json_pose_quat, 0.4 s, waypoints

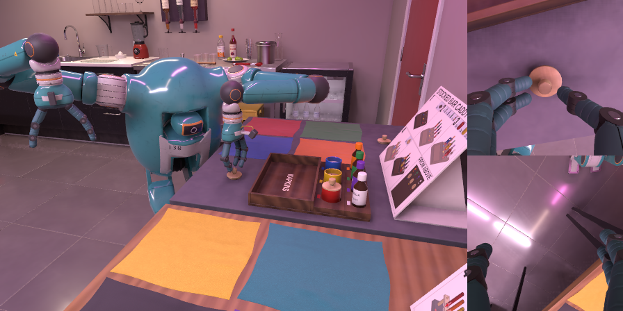R 328 -380 192, 0 0 -100, 0 100 0, 126, tips 0 -75 146, 12 74 147, -12 74 147. L 383 94 45, 0 0 -100, 57 -82 0, 30, tips 0 23 144, 12 -24 146, -12 -24 146. Base. Camera 1298 -259 485, -86 33 -38, 37 93 -2
{"right": {"position": [0.328, -0.380, 0.192], "rotation": [0.000, -0.001, -1.000, 0.000], "gripper": 0.126, "thumb": [0.000, -0.075, 0.146], "index": [0.012, 0.074, 0.147], "middle": [-0.012, 0.074, 0.147]}, "left": {"position": [0.383, 0.094, 0.045], "rotation": [0.000, 0.953, 0.302, 0.001], "gripper": 0.030, "thumb": [0.000, 0.023, 0.144], "index": [0.012, -0.024, 0.146], "middle": [-0.012, -0.024, 0.146]}, "base": [0.000, 0.000, 0.000]}

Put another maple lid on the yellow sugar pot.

{"left": {"position": [0.383, 0.094, 0.033], "rotation": [0.000, 0.954, 0.301, 0.002], "gripper": 0.034, "thumb": [0.000, 0.025, 0.145], "index": [0.012, -0.025, 0.146], "middle": [-0.012, -0.025, 0.146]}}
